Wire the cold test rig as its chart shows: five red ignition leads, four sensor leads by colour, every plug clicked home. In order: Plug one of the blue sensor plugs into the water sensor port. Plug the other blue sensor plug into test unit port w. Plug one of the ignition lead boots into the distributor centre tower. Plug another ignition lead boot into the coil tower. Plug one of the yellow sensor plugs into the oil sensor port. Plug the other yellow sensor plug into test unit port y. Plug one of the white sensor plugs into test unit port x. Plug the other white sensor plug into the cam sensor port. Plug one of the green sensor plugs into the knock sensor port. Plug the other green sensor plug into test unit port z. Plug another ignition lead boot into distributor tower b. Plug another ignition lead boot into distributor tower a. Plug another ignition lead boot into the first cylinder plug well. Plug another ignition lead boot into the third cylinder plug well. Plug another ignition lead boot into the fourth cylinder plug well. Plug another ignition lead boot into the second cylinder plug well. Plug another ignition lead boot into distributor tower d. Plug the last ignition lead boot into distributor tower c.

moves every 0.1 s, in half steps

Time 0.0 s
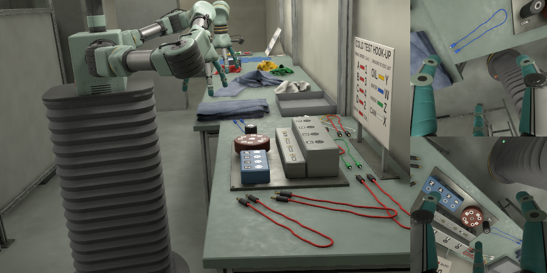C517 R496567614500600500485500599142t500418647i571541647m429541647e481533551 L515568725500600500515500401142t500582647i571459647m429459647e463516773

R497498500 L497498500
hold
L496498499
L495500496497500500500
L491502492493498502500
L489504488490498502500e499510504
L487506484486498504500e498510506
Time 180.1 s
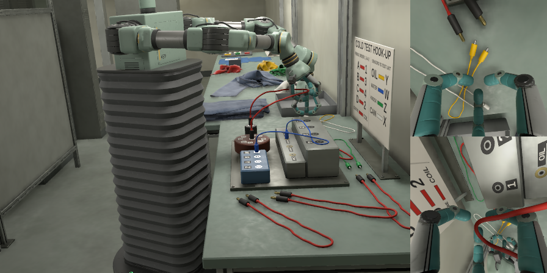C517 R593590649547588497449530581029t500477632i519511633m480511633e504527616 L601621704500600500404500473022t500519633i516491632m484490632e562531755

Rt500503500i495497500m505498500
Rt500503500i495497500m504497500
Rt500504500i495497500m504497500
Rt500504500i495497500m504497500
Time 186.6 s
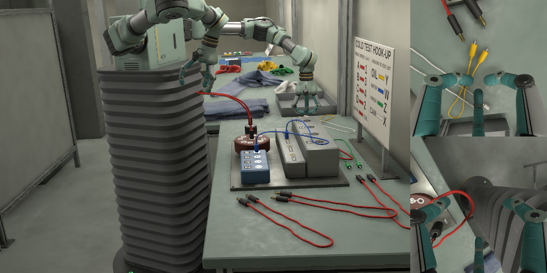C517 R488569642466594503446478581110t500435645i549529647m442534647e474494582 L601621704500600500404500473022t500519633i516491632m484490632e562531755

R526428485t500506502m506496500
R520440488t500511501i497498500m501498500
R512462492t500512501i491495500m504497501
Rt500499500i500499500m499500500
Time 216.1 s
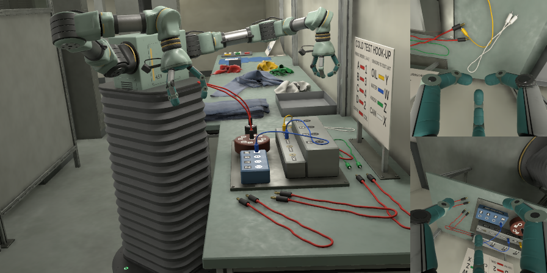C517 R479566570517597480537513592100t500442647i550529647m450529646e399509570 L618581699504600497444504583026t500521632i518490633m482490633e569535751

L546638520503496503500
L537642515503498503500
L525646511503498503500
L516642509
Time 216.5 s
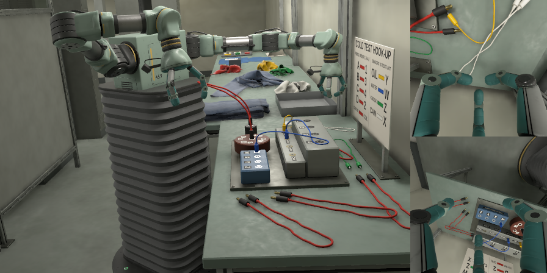C517 R479566570517597480537513592100t500442647i550529647m450529646e399509570 L627607702500600499442501582026t500521632i518490633m482490633e570546745

L509622505
L502592504
L499554502
hold
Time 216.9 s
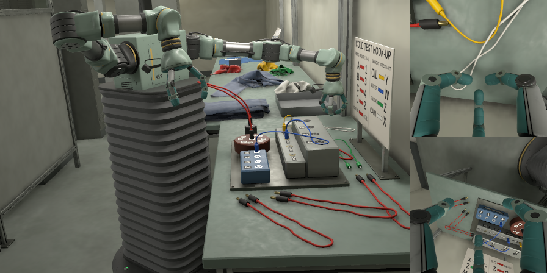C517 R479566570516597480537513592100t500442647i550529647m450529646e399509570 L628624703500600500442500581026t500521632i518490633m482490633e569555741

hold
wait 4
L496496499
hold
hold
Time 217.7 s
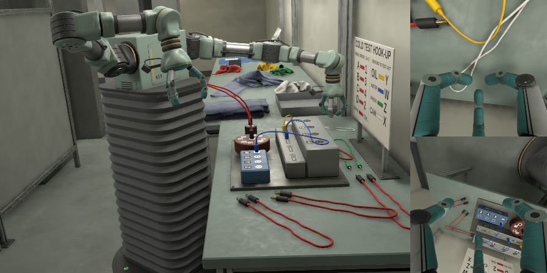C517 R479566570516597480537513592100t500442647i550529647m450529646e399509570 L628625703500600500442500581026t500521632i518490633m482490633e569556741

L494496500
hold
hold
hold
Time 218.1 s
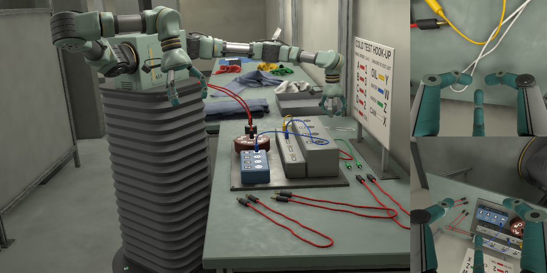C517 R479566570516597480537513592100t500442647i550529647m450529646e399509570 L628625703500600500442500581026t500521632i518490633m482490633e569556741

L486514501500502500500
R497498500 L474530499500506500500
L464546499500508500500
L463548497500508500500
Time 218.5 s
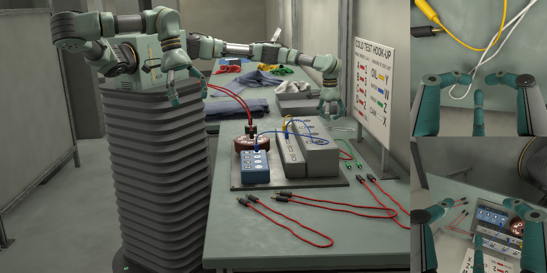C517 R479566570516597480537513592100t500442647i550529647m450529646e399509570 L625630702500600500444500583026t500521632i518490633m482490633e569558743

L471548497500506500500
L483542499
L492534501
L497524500t500495500i496502500m504502500
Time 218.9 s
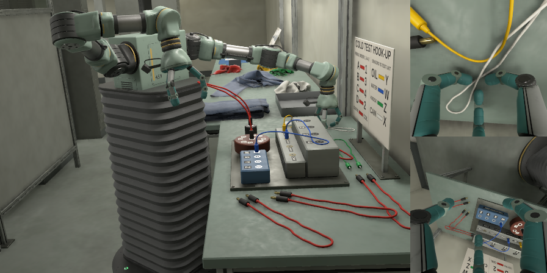C517 R479566570517597480537513592100t500442647i550529647m450529646e399509570 L622637702500600500446500584026t500521632i518490633m482490633e568561745

L496514499m505503500
Lt500495500i496502500
L495498496t500500499i498501499m502501499
L495498496t500497498i495503497m505503497
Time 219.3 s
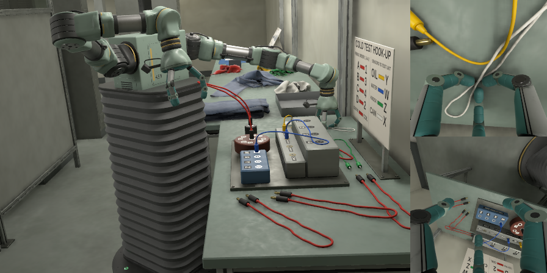C517 R478566570517597480537513592100t500442647i550529647m450529646e399509570 L622639702500600500446500584016t500516632i514492632m486492633e568563744

L494498495t500495497i492505495m508504495
L495498496t500494497i492505495m508504495
Lt500495498i494503496m506503496
Li495502498m504502498
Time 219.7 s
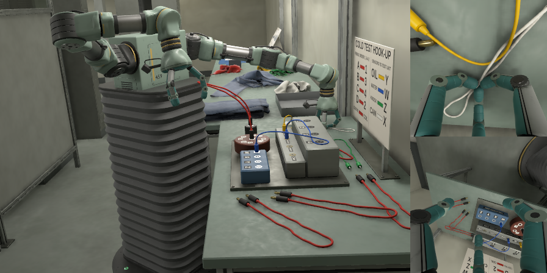C517 R479566570516597480537513592100t500442647i550529647m450529646e399509570 L622639701500600500446500584005t500511630i509495629m492495629e568563744

Lt500497499i495502498m504502498
Lt500496499i495503498m505503498
Li494503497
Lt500496498m506503496
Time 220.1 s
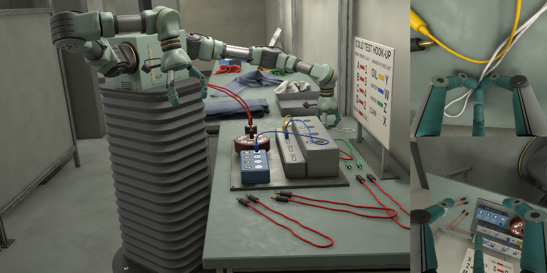C517 R479566570517597480537513592100t500442647i550529647m450529646e399509570 L622639701500600500446500584004t500511631i509495630m492495630e568563744

L497494500t500495498i494504496
L497484500m506504496
L496472502i494504496
L499456507500500494500i493504496m507504496
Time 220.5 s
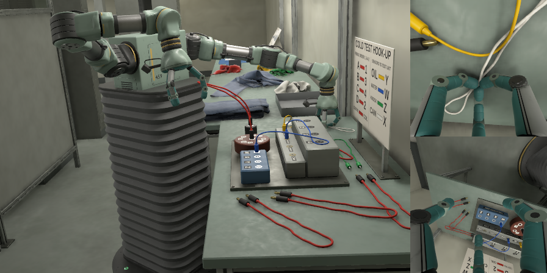C517 R479566570516597480537513592100t500442647i550529647m450529646e399509570 L622637701500600500446500584003t500510631i508495631m492496630e568562744

L502448513501500490500t500495497
L502458513
L501474508501500493500
Lt500494497
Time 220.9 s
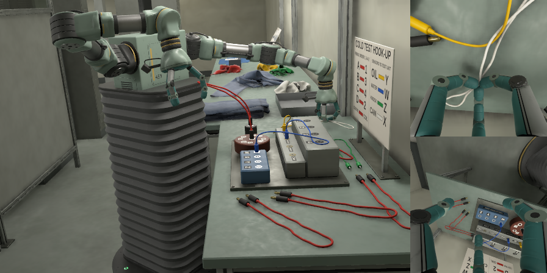C517 R478566570517597480537513592100t500442647i550529647m450529646e399509570 L622631702505600501446502584003t500510631i508495631m492496631e568559749

hold
L497496500i493504495m508504495
hold
hold
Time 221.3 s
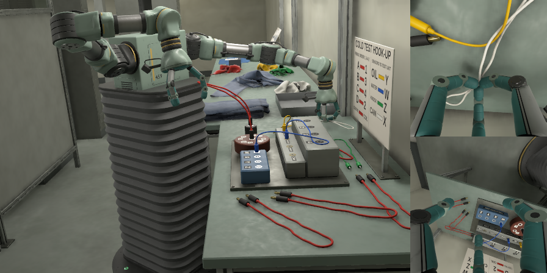C517 R479566570516597480537513592100t500442647i550529647m450529646e399509570 L623631703505600501446502584002t500509632i508495631m492495631e568558749

hold
hold
L498454514502500491500
L500410528504500480500e500450550
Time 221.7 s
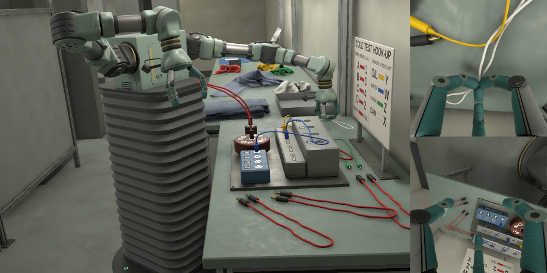C517 R479566570516597480537513592100t500442647i550529647m450529646e399509570 L623628703507600501446503584002t500509632i508495631m492496631e568558750

L498370543506500471500
L492358553506500465500
L485358558506500465500
L480360564507500464500
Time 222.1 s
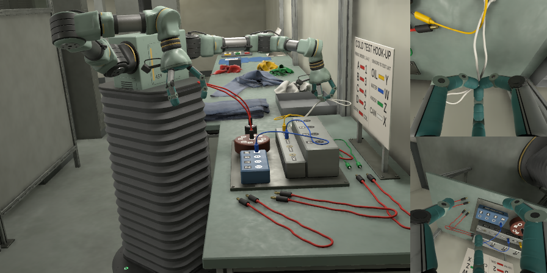C517 R478566570517597480537513592100t500442647i550529647m450529646e399509570 L622609710523597504447509584002t500509632i508495631m492496631e566547764

L473372566506500468500
L465390570505500473500
L446414573504500483500
L432434571i493504495
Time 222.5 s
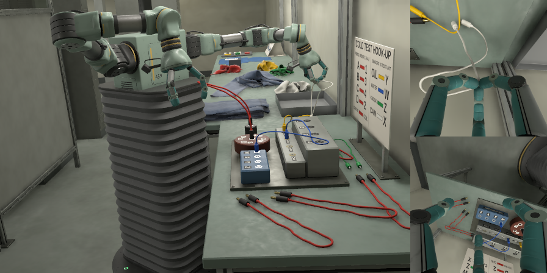C517 R479566570516597480537513592100t500442647i550529647m450529646e399509570 L617589723540592507450515585002t500509632i508495631m492496631e560541779

L442460553
hold
L487492510
Li493504496
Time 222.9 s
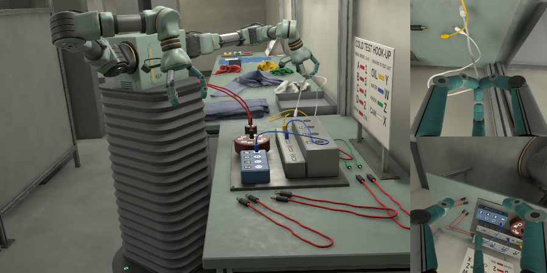C517 R478566570517597480537513592100t500442647i550529647m450529646e399509570 L611586728540591507450515585002t500509632i508496631m492496631e556540786

Lm507504496
hold
Lt500495497i494504496
Li494503496
